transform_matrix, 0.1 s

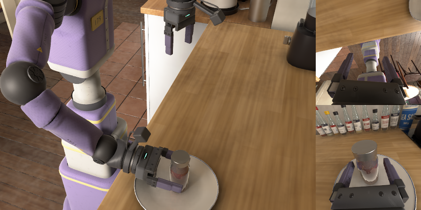R 436 -320 58, 99 9 -14, 9 -100 0, 68. L 338 -50 216, 0 1 -100, -35 -94 0, 68. Camera 550 -760 618, -28 72 -63, 93 36 0
right matrix: 0.136 0.091 0.986 0.436 0.015 -0.996 0.090 -0.320 0.991 0.003 -0.137 0.058; gripper: 0.068
left matrix: 0.938 -0.347 -0.004 0.338 -0.347 -0.938 0.005 -0.050 -0.006 -0.003 -1.000 0.216; gripper: 0.068

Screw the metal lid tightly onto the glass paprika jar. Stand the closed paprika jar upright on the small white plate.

right matrix: 0.137 0.091 0.986 0.429 0.014 -0.996 0.090 -0.321 0.990 0.002 -0.138 0.062
